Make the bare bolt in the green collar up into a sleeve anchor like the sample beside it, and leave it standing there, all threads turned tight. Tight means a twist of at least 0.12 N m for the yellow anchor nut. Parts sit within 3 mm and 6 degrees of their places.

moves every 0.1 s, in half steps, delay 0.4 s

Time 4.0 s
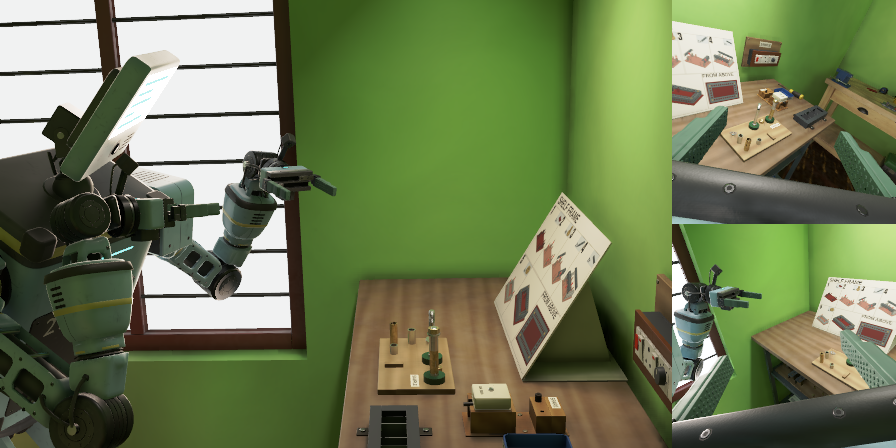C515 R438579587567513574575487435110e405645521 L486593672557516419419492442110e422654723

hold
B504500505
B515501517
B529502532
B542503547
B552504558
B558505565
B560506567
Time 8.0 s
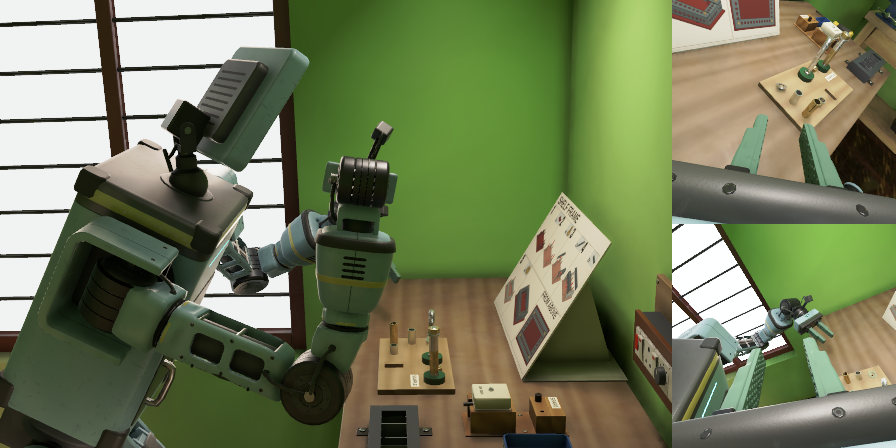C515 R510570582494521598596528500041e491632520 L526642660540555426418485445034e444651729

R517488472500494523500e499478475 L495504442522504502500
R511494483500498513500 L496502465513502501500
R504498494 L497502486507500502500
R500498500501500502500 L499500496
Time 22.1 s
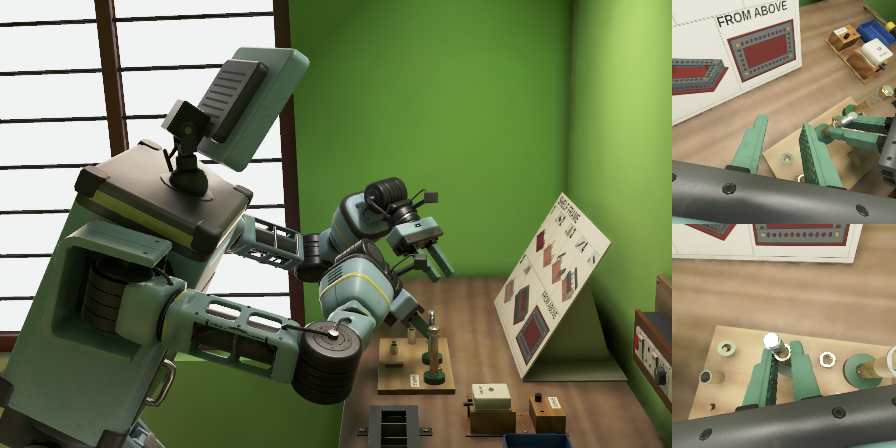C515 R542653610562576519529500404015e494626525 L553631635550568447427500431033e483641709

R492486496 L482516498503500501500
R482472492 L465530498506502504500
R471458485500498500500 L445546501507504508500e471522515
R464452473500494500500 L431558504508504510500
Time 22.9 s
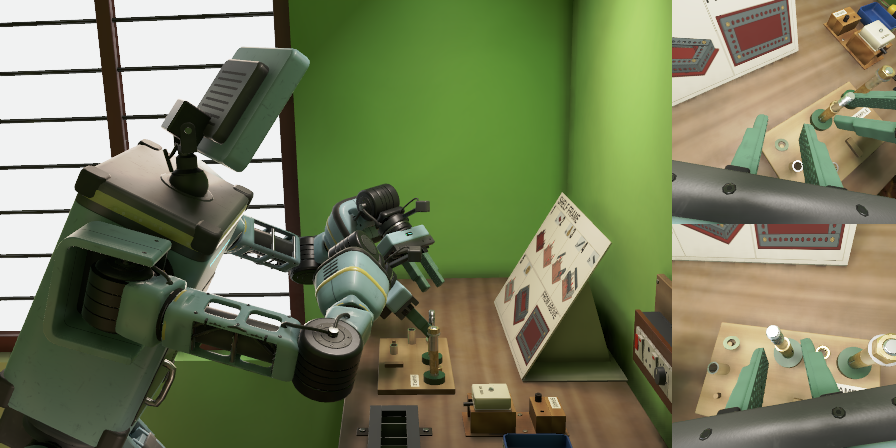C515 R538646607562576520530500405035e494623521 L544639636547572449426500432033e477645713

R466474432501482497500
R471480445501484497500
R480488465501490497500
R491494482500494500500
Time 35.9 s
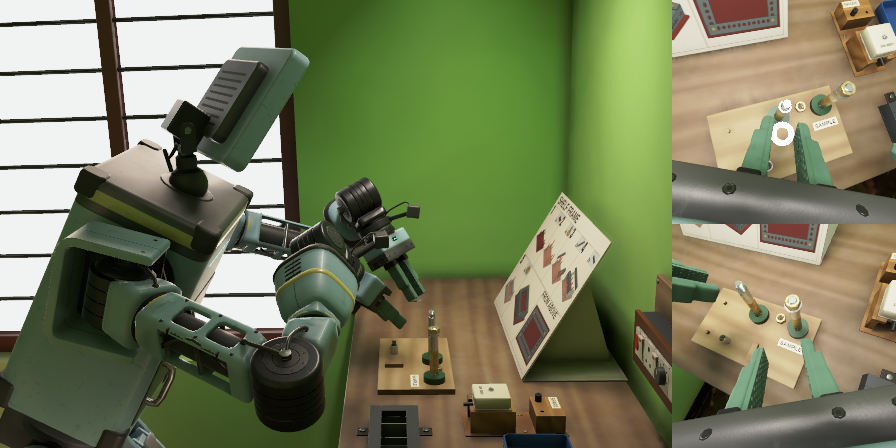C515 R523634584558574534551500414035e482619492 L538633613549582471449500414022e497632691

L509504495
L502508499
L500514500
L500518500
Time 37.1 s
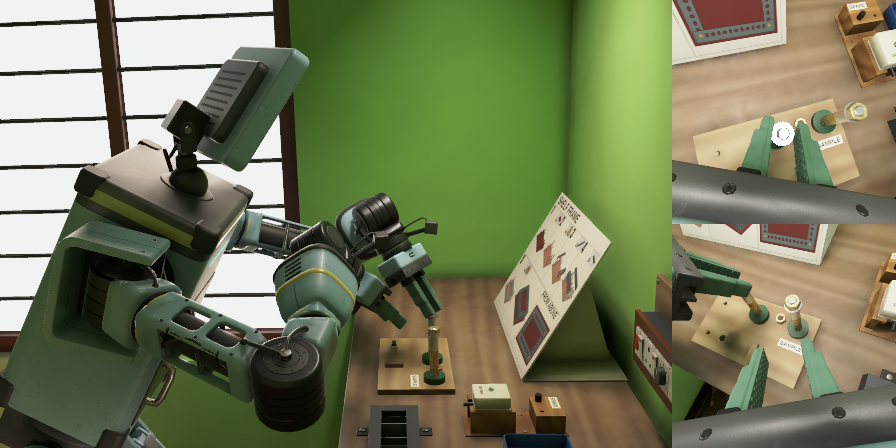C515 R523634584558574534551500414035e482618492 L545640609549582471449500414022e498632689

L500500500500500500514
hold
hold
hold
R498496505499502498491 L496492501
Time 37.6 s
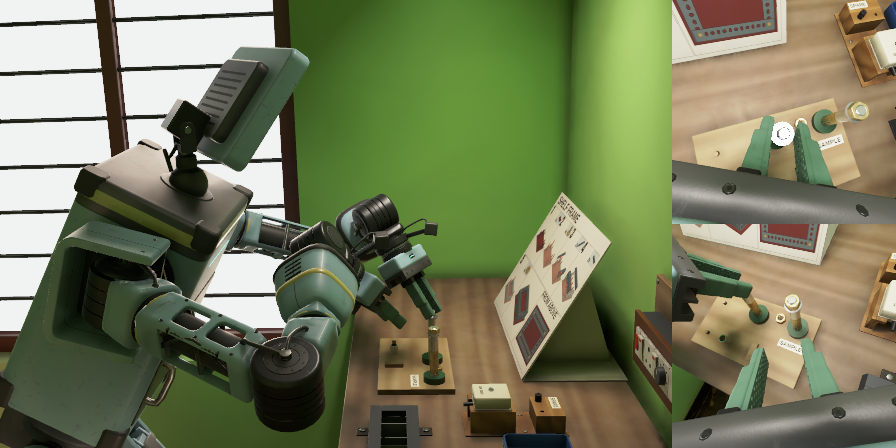C515 R523634584558574534551500414035e482618492 L545640609549582471449500414028e498633689

R490490514499504498500 L491482505
R481482529501508497500 L485468510499500498500
R471472543501512497500 L480456514497502497500
R473474548502516495500 L480456516492508495497
R487488545502520493500 L487470516487514488500
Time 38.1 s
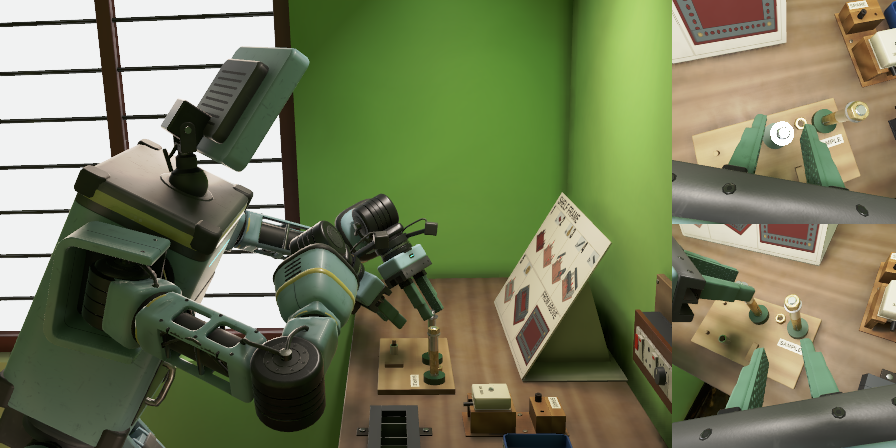C515 R523633584559573534550500413026e484618494 L545639609549582471449500414036e498632690

R511514534502526493500 L494486513483520483500
R536540521502530493500e516496543 L500494511480522480500
R553560510504530492500e508500527 L501496508478522481500
R560564505503530490500e507500525 L501496508478522481500
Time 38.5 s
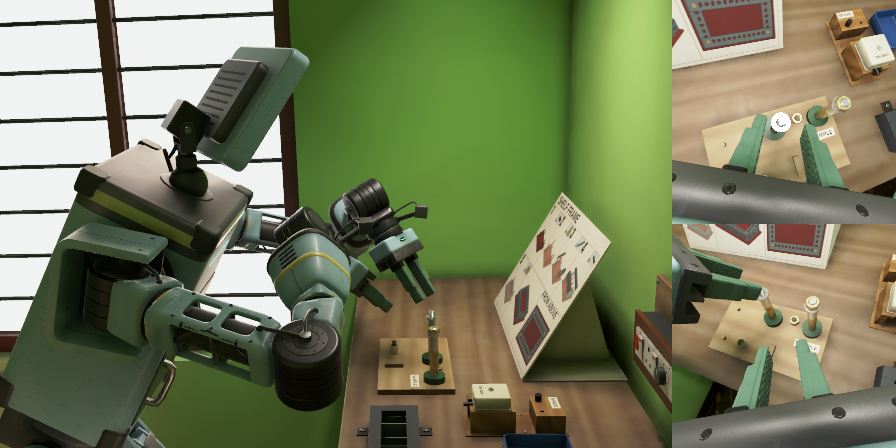C515 R518628593564571529541500409026e491616507 L541631612551579466446498416033e496630695

R557566504503530490500e511488530 L499496509477522479500
R553560506503528490500e513476534 L500494511477522479500
R542548504502522493500e511478528 L498494511477524479500
R526530501500514496500e507486523 L498494511477524479500
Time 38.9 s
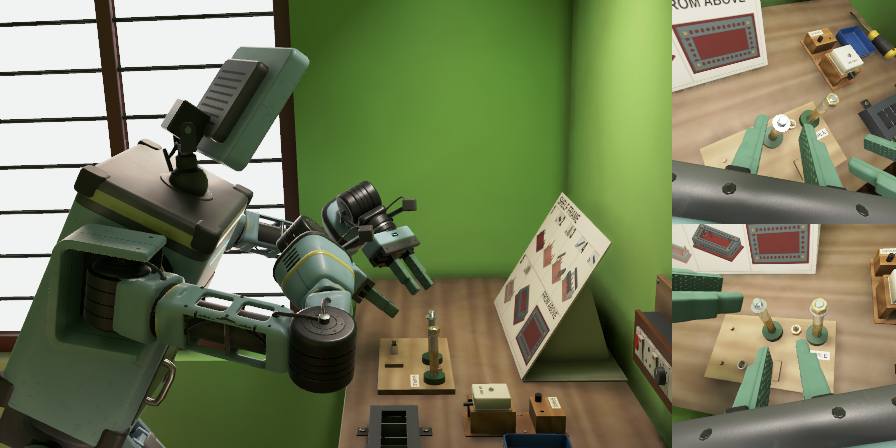C515 R526638597573567515520499402026e494616514 L540629614554565446432496427033e487637706

R515516499499508498500e504492511 L497496510478522481500
L497494510478522482500
R500502500 L497496510482518485500
L499496509487510488500
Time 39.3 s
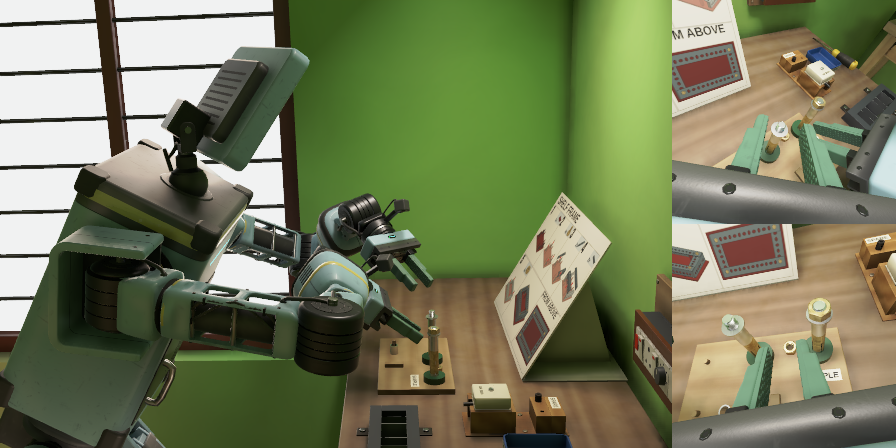C515 R536648598579562502503500400026e496612519 L540628616552548430421496439033e479641713

L500498504493506494500
hold
hold
hold
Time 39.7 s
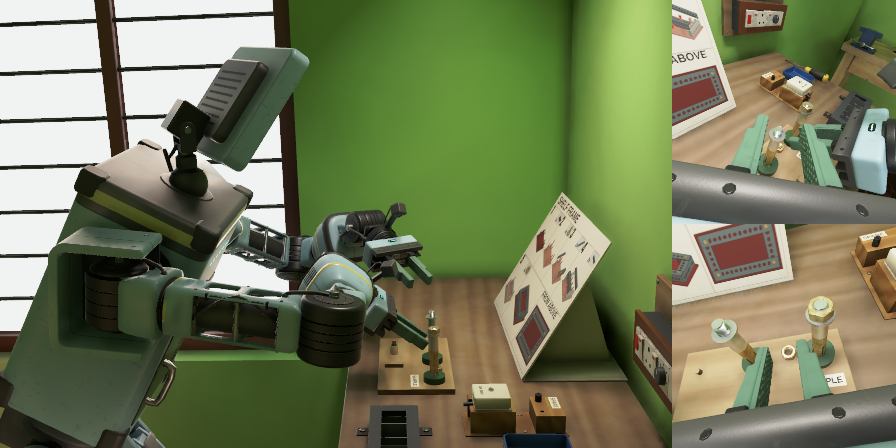C515 R538651598579561499499500400026e497611521 L539627619544529415412499453033e470644720

hold
hold
L499500498
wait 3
R500500500500500500483
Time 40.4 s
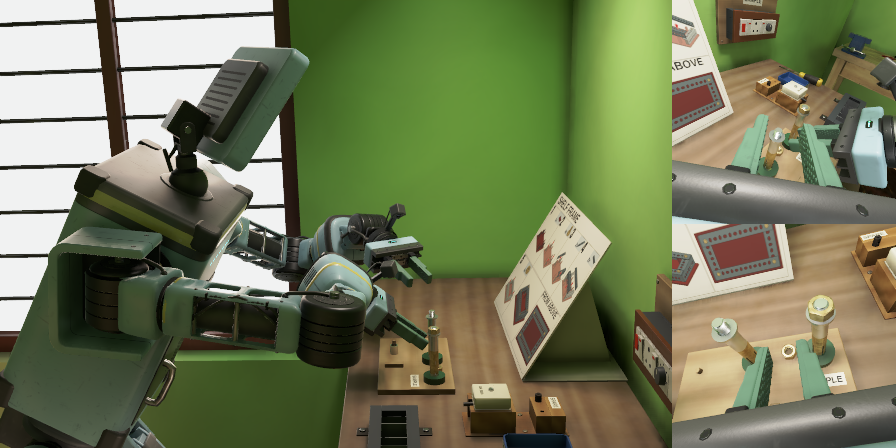C515 R538651598579561499499500400026e497611521 L539627619543527414411500455033e470644720

hold
hold
hold
R511508500
R527524498
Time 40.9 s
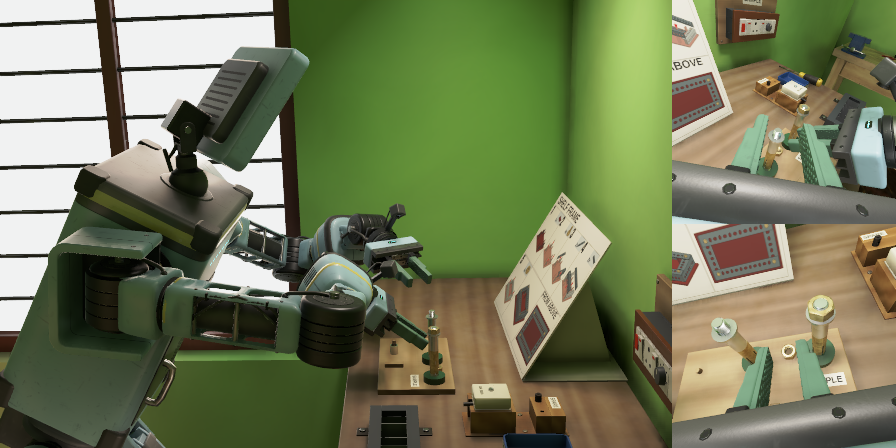C515 R538651598579561499499500400011e497611521 L539627619543527414411500455033e470644720

R540538500
R547544500
R540542500
R527532498
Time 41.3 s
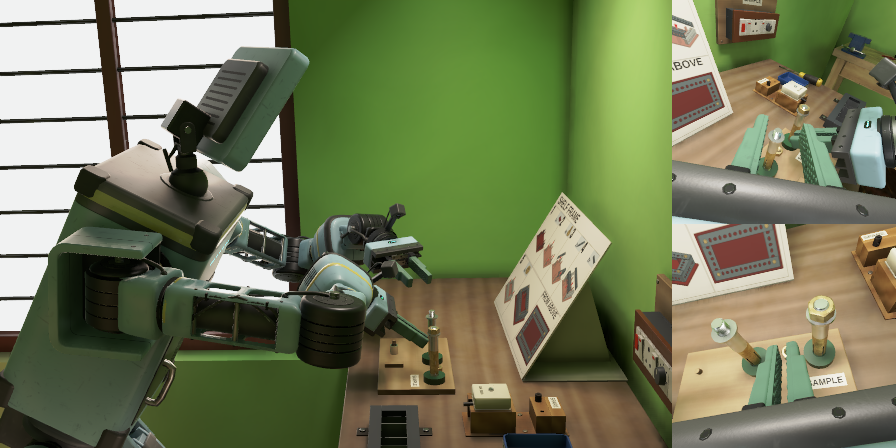C515 R539652598579561499499500400007e496613521 L539627619543527414411500455033e470644720

R513518500502500499500
R501508502
R486502503
R474500505
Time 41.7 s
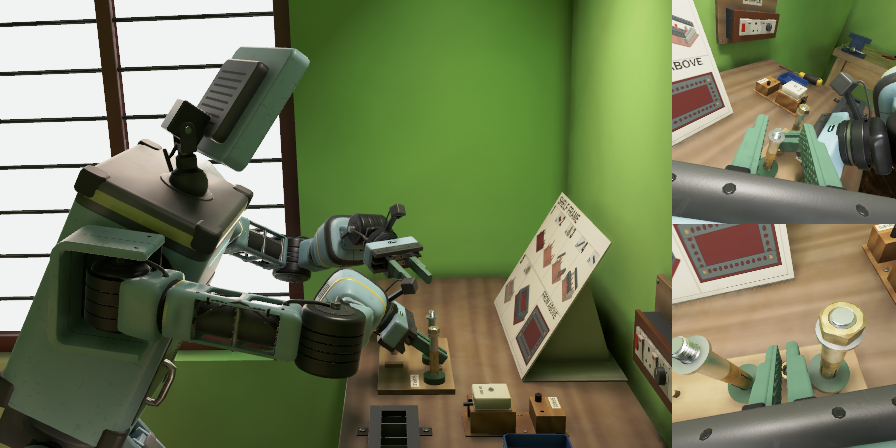C515 R548661598579561499499499400007e496617522 L539627619543527414411500455033e470644720

R467502508
R463502510e501500508
R467502508e502496506
R476500505
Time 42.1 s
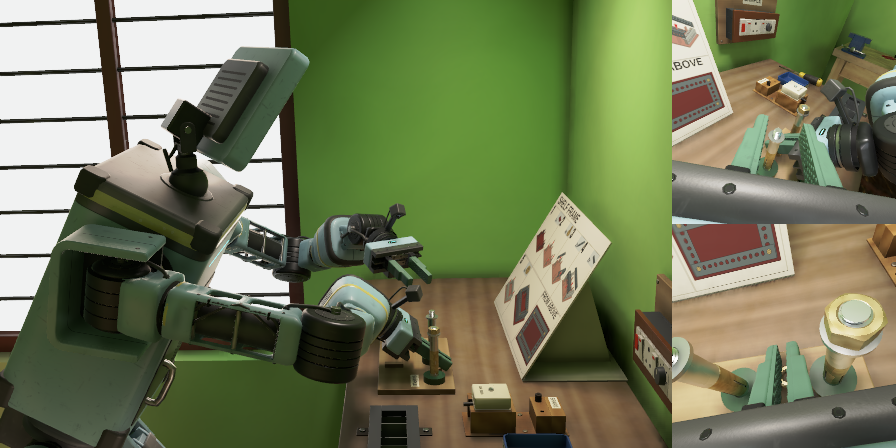C515 R547662598579561499499500400007e496618522 L539627619543527414411500455033e470644720

R484492502499498503518
R487480500498492505500
R487470499499484509500
R482472498499474515500
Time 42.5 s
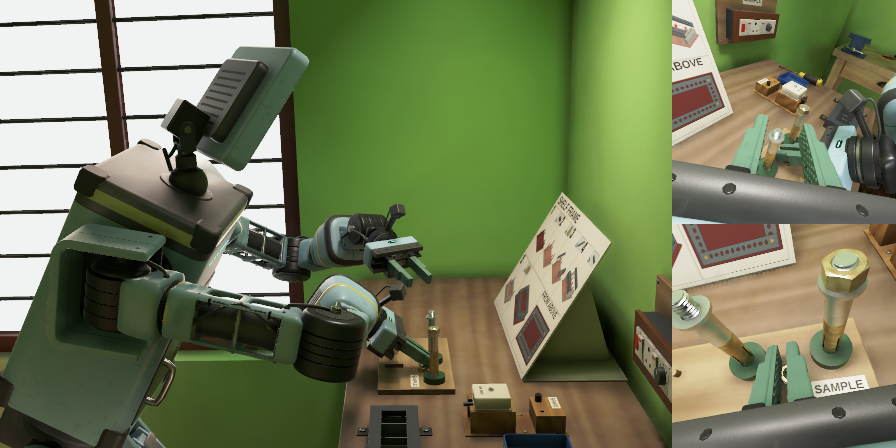C515 R540662600580561500499500400007e496618523 L539627619543527414411500455033e470644720

R479474495498470518500
R474476495496468518500
R475476496497470516500
R480480497497474514500
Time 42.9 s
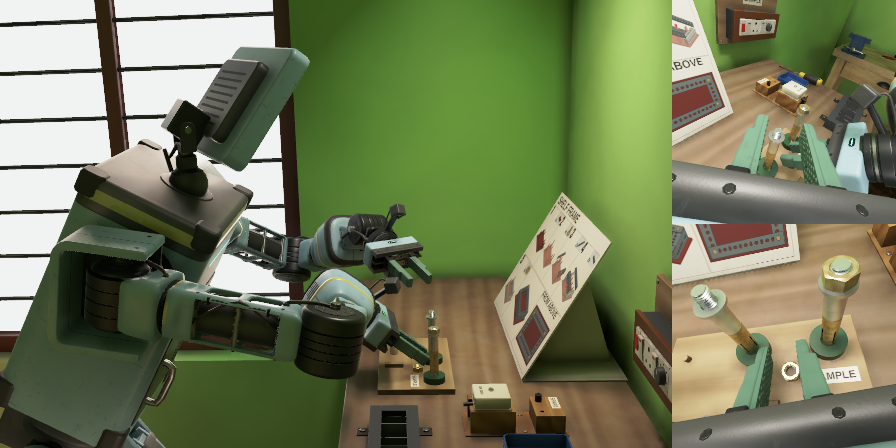C515 R537658600576565506508499400025e495614518 L539627619543527414411500455033e470644720

R486486497497482510500
R493494498500492504500
R500500500501498502500
hold
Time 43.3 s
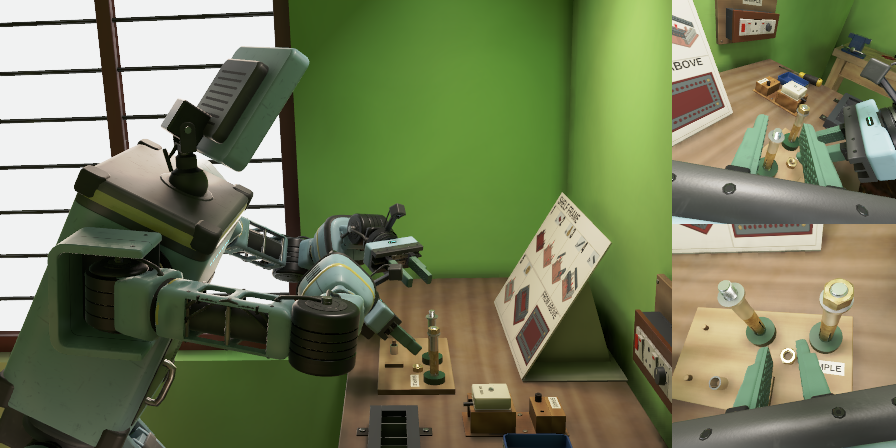C515 R532653599564574520530500405025e493608510 L539627619543527414411500455033e470644720

hold
R504512500500496500500e499500496
R511526502500492500500e497506493
R518538502500486500500
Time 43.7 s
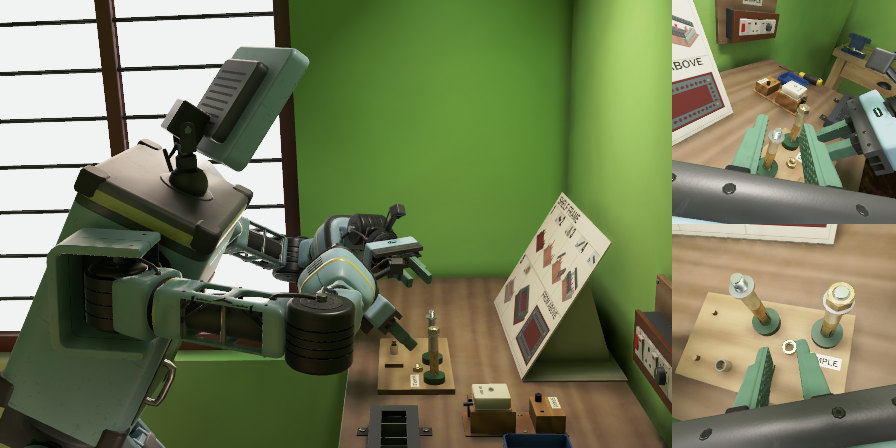C515 R531652599560576523536500407025e493608508 L539627619543527414411500455033e470644720

R518546504500484500500
R517540504500488500500
R512530504500494500500
R508518504
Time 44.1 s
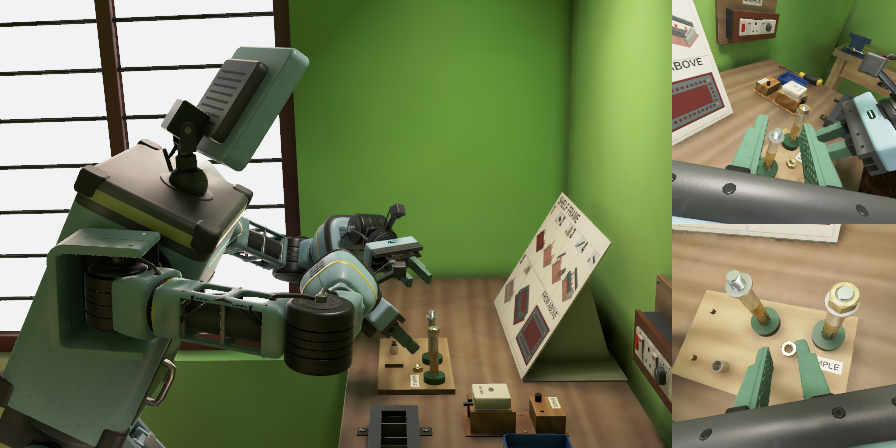C515 R532654599559577525539500408025e493608508 L539627619543527414411500455033e470644720

R503510503
hold
hold
hold
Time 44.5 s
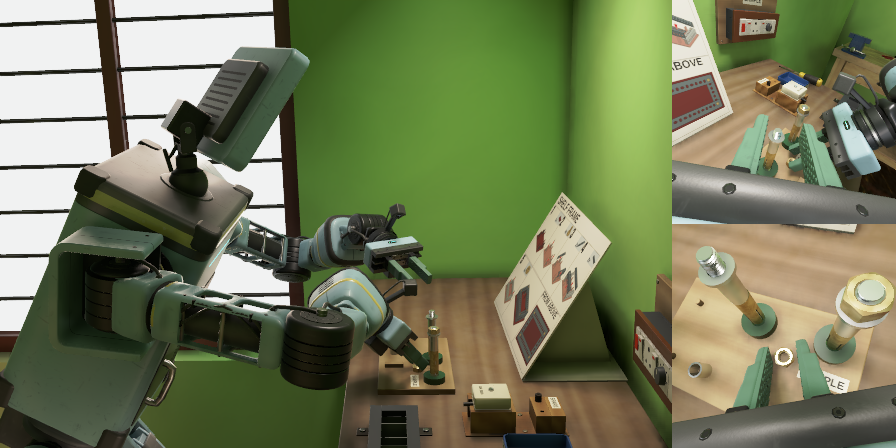C515 R535663600557577530547500412025e492613507 L539627619543527414411500455033e470644720

R501498502
R501498502500500500475
hold
hold
hold
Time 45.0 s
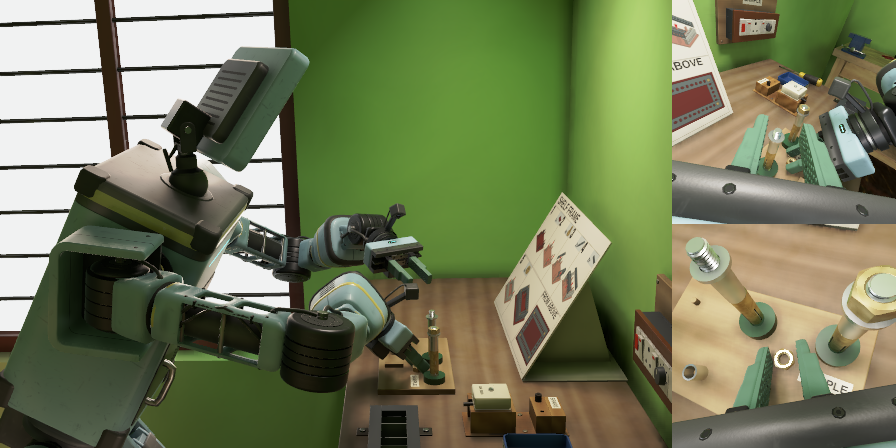C515 R536664600557577530547500412025e492614507 L539627619543527414411500455033e470644720

R498496501
R498482501
R498468501 L500502500
R495470498500498500500e500478496 L500512500
R492474496500494500500e498478490 L502528499
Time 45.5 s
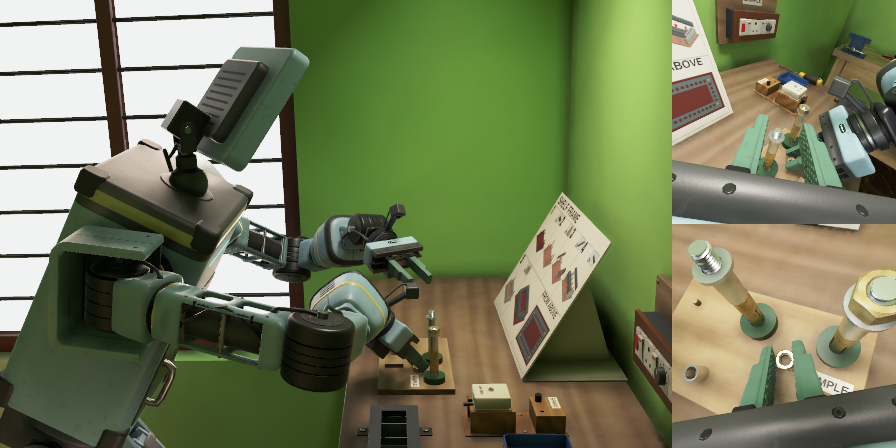C515 R536664600557577530547500412018e492613507 L539627619543527414411500455033e470644720

R494464500500486500500e496472484 L501552497
R497446503500478500500e496464482 L502572495
R503432507500472500500e494456485 L506578493499498498500
R509426512500468500500e495456487 L508576488
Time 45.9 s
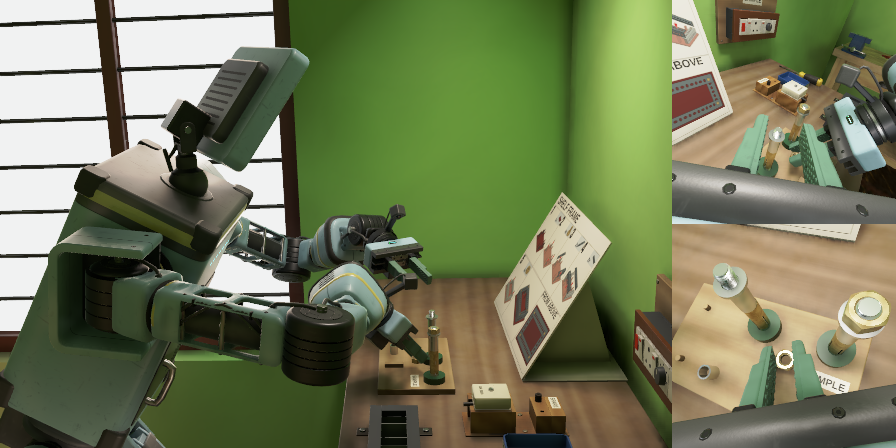C515 R535658600556577531548500412018e492609506 L539629619543527414411500455033e469645720

R511426513502468499500e495458493 L513558478
R509436512502470499500 L516544468
R508450510502478499500 L517526466
R504476505500488500500 L515522467
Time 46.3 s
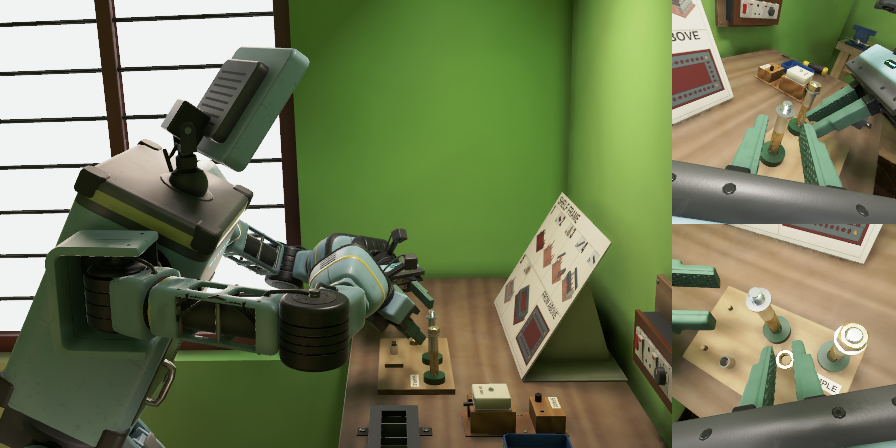C515 R535646601550577540562500422018e491600503 L540644618544526414411500455033e464652718

R501488504 L513510478
R500496500500498500500 L508508486
hold
R500500500
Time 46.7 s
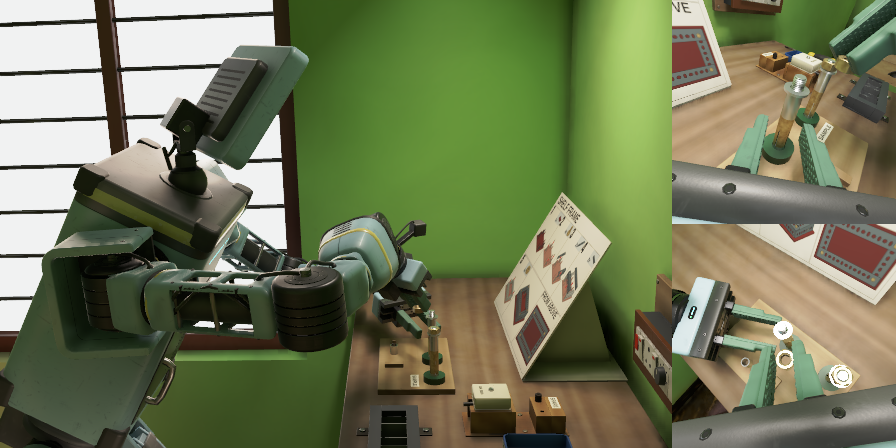C515 R537634603542577549576501435018e490596502 L543653611544527414411500455033e467656711

L500498500
L500498500500500500467
hold
L500500500
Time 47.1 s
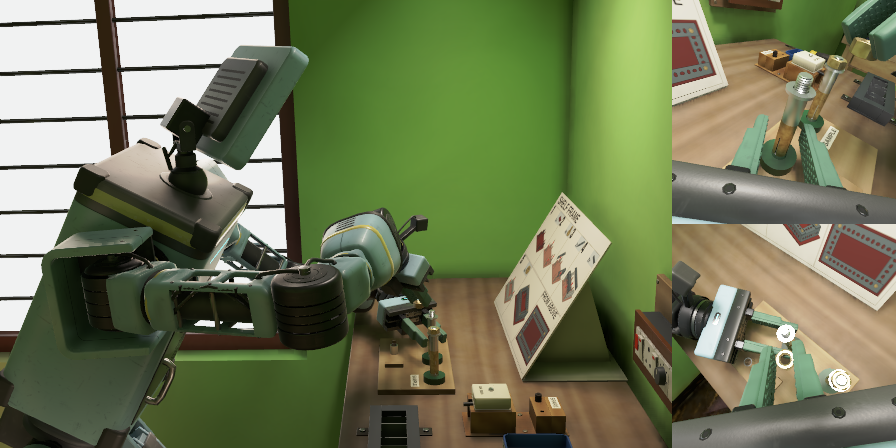C515 R537633603541576550577501436018e490595502 L545654608544527414411500455033e467656709

hold
hold
hold
hold
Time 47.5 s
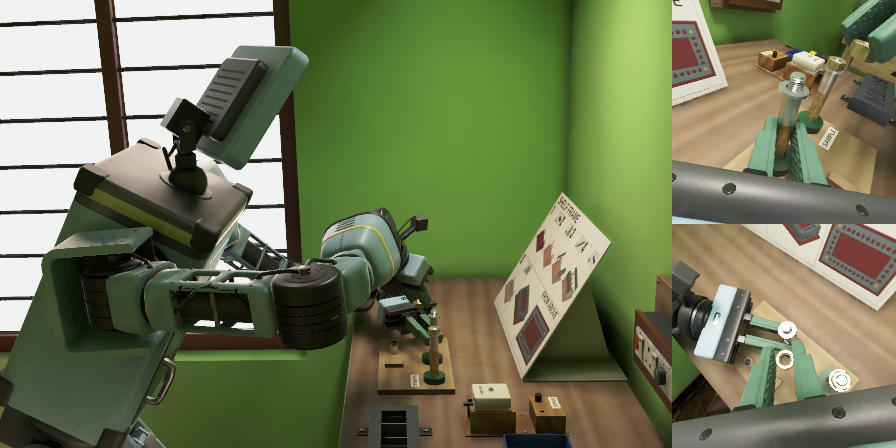C515 R537633604541576550577500436018e490595502 L545654608544527414411500455015e468656709

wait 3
L500502500
L500506500
hold
hold
R509504507
R516506515
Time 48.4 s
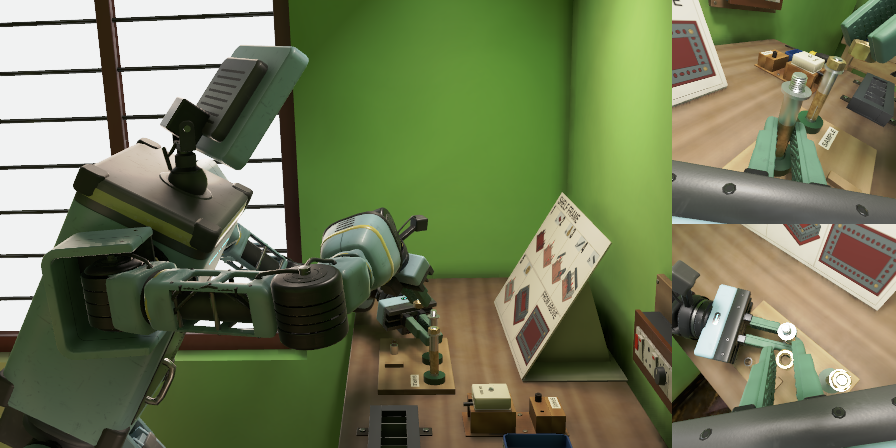C515 R537633604541576550577500436018e490595502 L545654608544526414411500455015e467657709

R526508524 L503506501
R533508530
R527508526
R517508517
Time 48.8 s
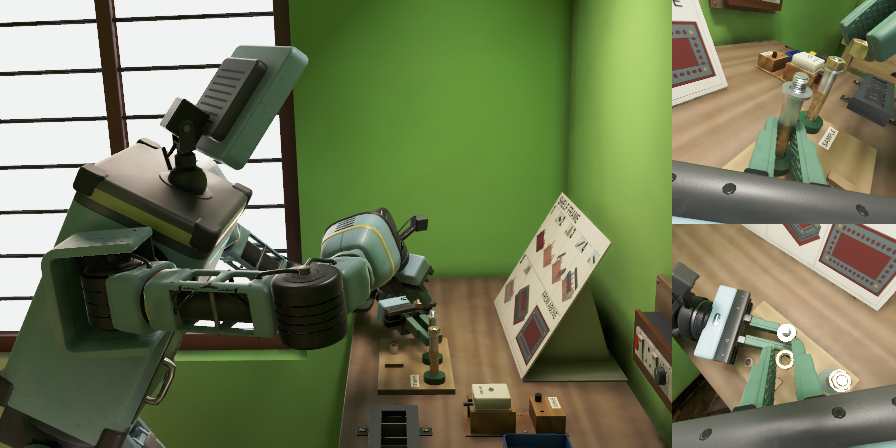C515 R538633605541576550577501436018e491596504 L545654608544526414411501455015e467657709

R509506507
R503508503
R503512501
R500516500
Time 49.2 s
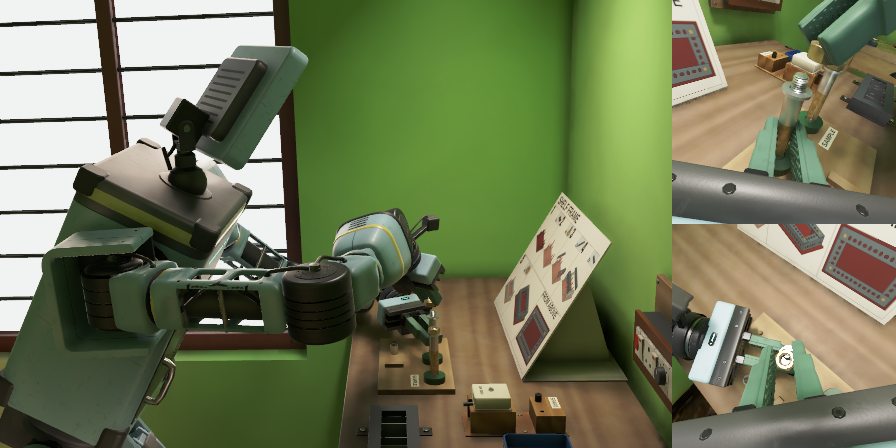C515 R543635610541577549577500436018e494597510 L545654608543526414411500455015e467657709

R502512499
R502508499500502500500
R501506497498514501500
R502502499500524500500
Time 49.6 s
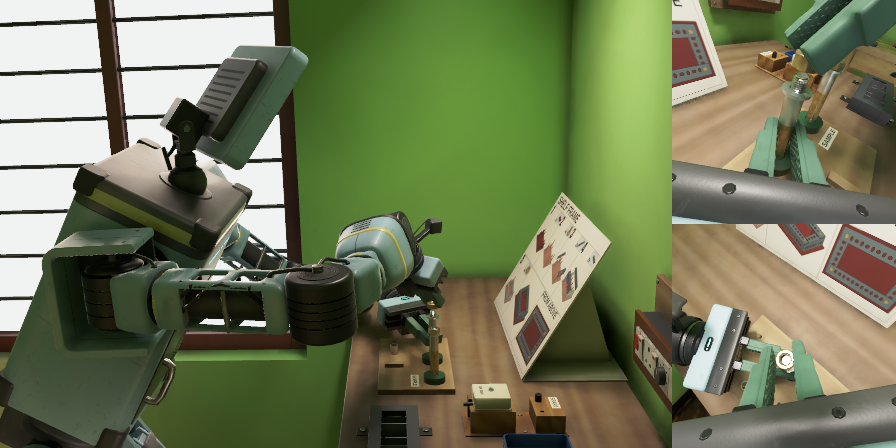C515 R544637611541577550577500436018e494598511 L545654608543526414411500455015e467657709

R502502499500532500500e506488515
R502502499500536500500
R502502499500536500500
R504502499501536502500
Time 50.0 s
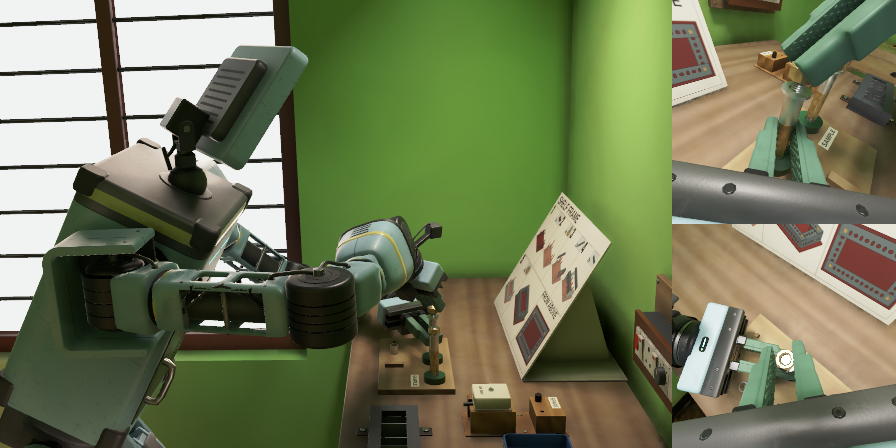C515 R544638611545576547572500431018e494598512 L545654608543526414411500455015e467657709

R503504497501538502500
R501504497501538502500
R501504497501536502500
R502504499499536503500e507490540
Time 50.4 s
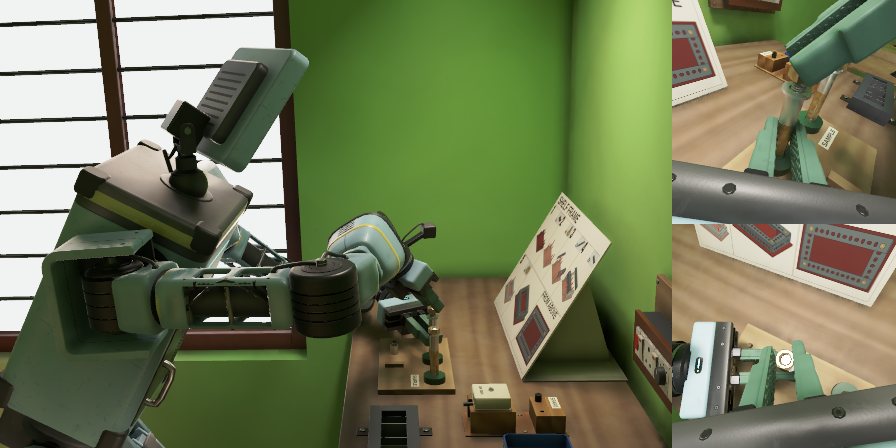C515 R544638610555576533552500414018e496596517 L545654608543526414411501455015e468657709

R501504497499538503500
R499504498501538502500
R499506498501536502500
R499506498501536502500
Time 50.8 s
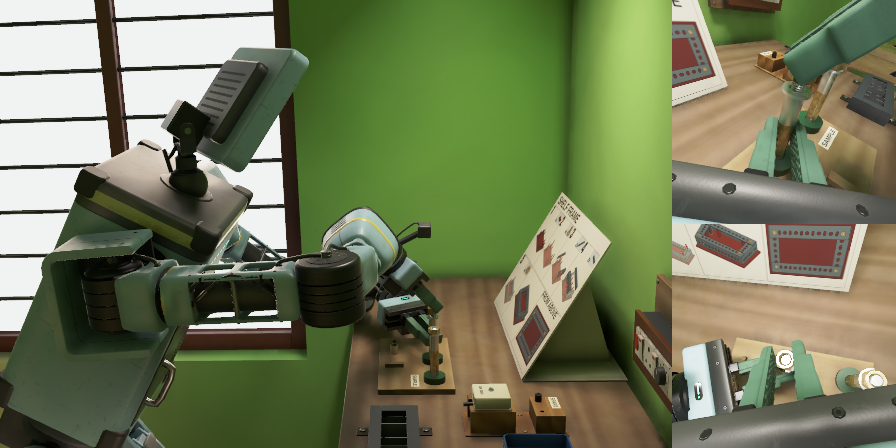C515 R545638610563576517526500403018e498595525 L545654608543526414411501455015e468657709

R499506498501532502500
R500506500501526504500
R500506500501516504500
hold
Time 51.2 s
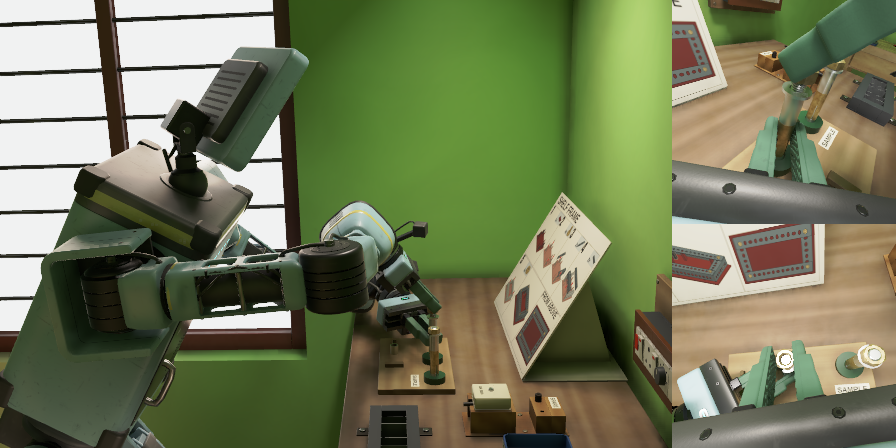C515 R545638609565576499499500400018e499594534 L545654608543526414411501455015e468657709

hold
R500504500
R500502500501498502512
hold
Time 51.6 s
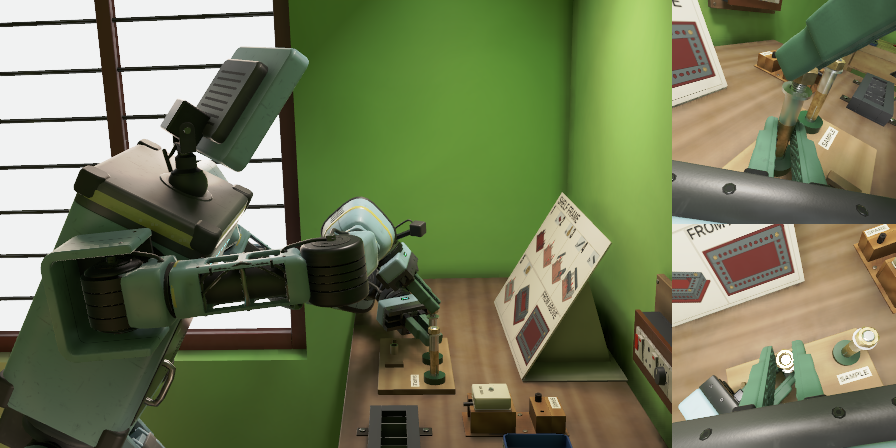C515 R545638609564576489482500402018e499594538 L545654608543526414411501455015e468657709

R501500502
R501498502501500502500
R501500502501500502500
R500502500501500508500
R500504500503500518500
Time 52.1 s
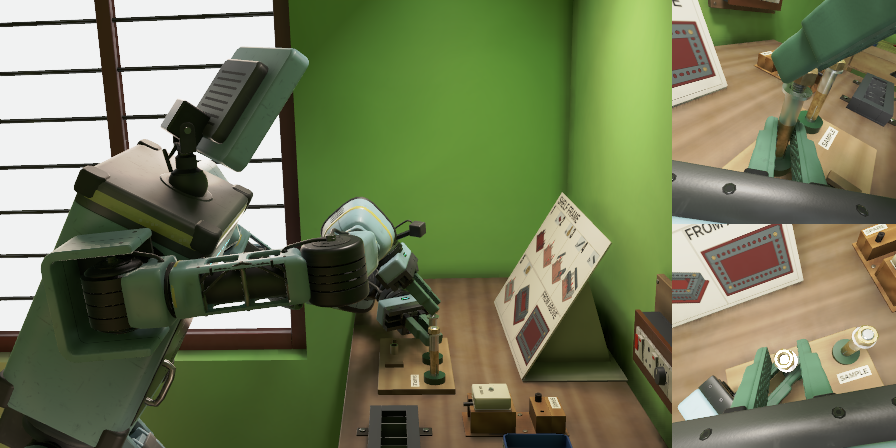C515 R544638609564576489482500402030e499594538 L545654608543526414411500455015e468657709

R500504500506500528500
R498504501506498534500
R498506501507498536500
R496504501507500536500
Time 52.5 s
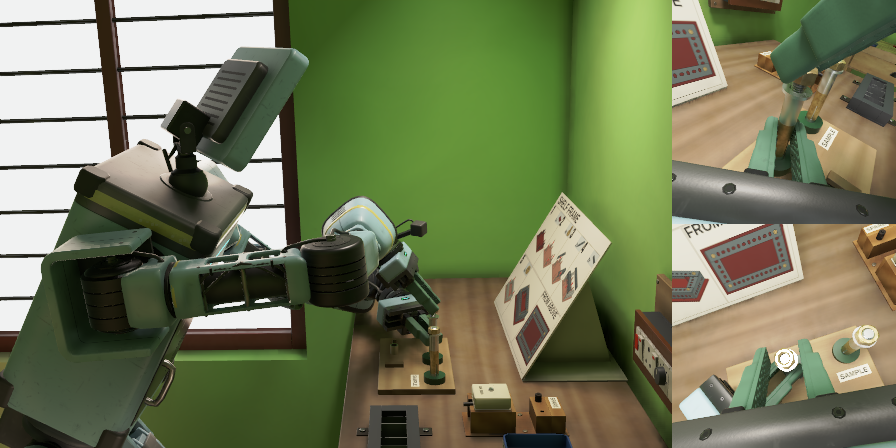C515 R544638609560579489482500402030e499595538 L545654608543526414411500455015e468657709

R498502501507500536500
R498502501508500538500
R496504501506500538500
R496502501506498534500
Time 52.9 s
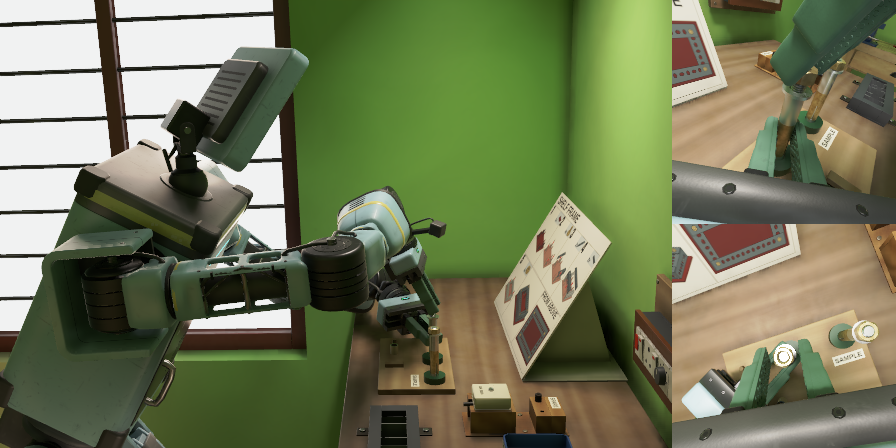C515 R544639609539592493483500402030e499596539 L545654608543526414411500455015e468657709

R498500501505498526500
R500502500503492518500
R500502500499458509500
R500500500501418502500
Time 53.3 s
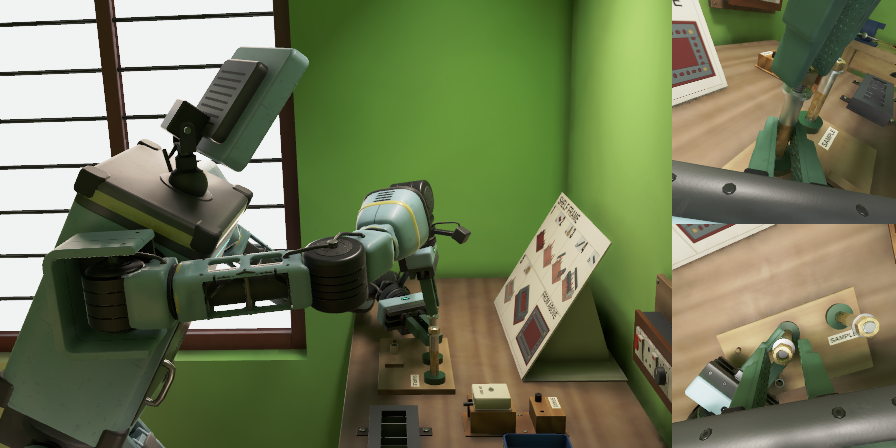C515 R543639609512599498482500402030e499598544 L545654608543526414411500455015e468657709

R502500499500400500500
R502500499499396498500
R501500502501394497500
R500500500501394497500
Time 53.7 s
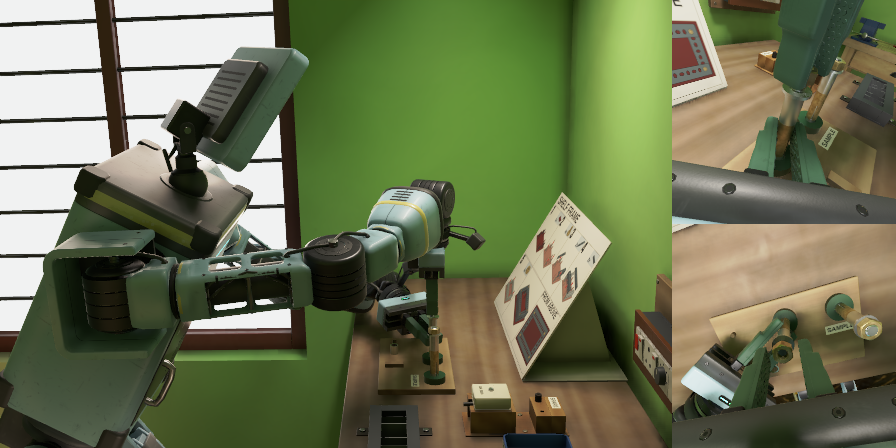C515 R543639609500600500504500400030e499598547 L545654608543526414411500455015e468657709

R502502499501396497500
R502500499500396500500
R501500502500394500500
R501500502501394497500
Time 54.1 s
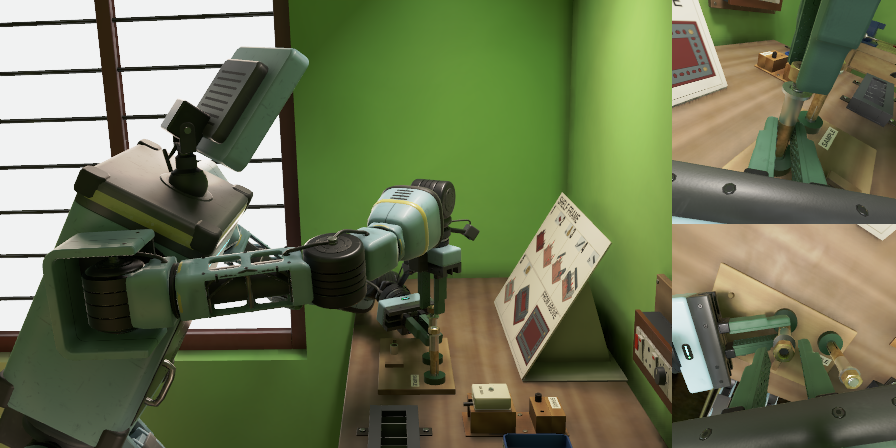C515 R543639609500600500573500432030e499597547 L545654608543526414411500455015e468657709

R502502499501396497500
R502502499499396498500
R500502500500394500500
R500500500500394500500
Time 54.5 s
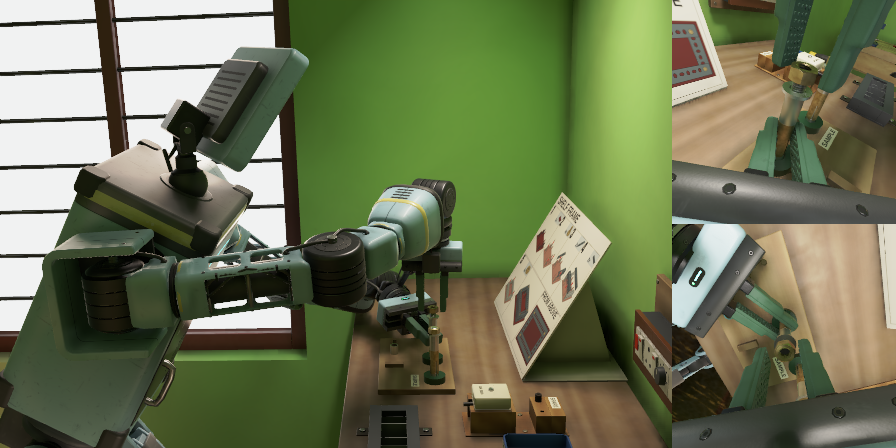C515 R543639609500600500600500504030e499597547 L545654608543526414411500455015e468657709

R502500499501396497500
R501500502501402497500
R500500500500438500500
hold
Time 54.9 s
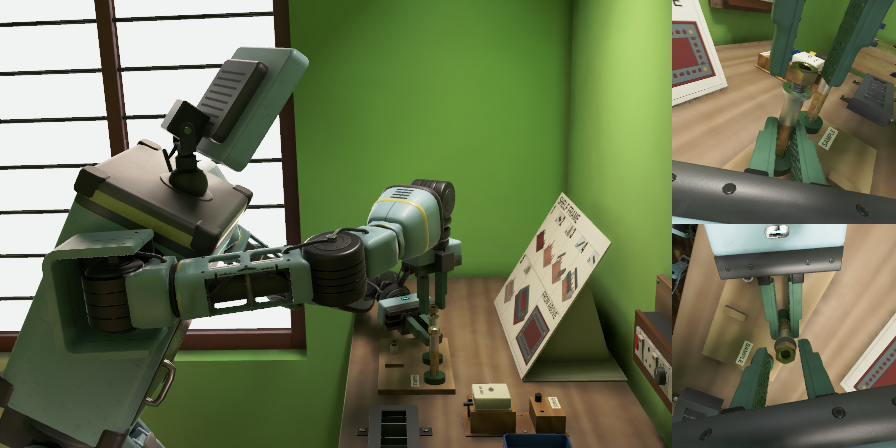C515 R543639609500600500568500573030e499596547 L545654608543526414411500455015e468657709

hold
R503500501500500500500
hold
R500502500
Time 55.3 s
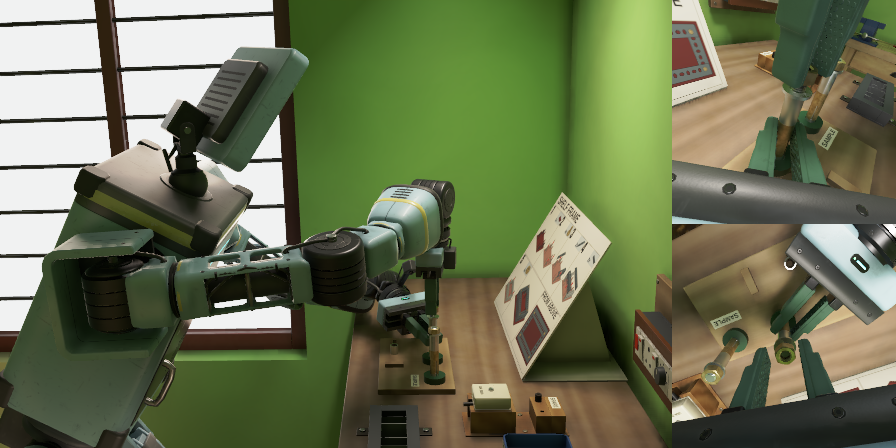C515 R543639609500600500518500598030e499596546 L545654608543526414411500455015e468657709

hold
hold
R503500501
R505500502500500500470
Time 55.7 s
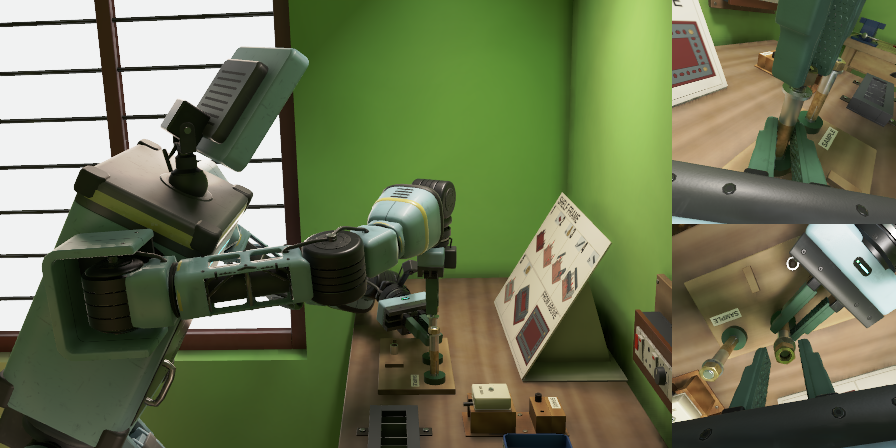C515 R543639609500600500517500598030e499596547 L545654608543526414411500455015e468657709

hold
hold
hold
R500502500500508500500
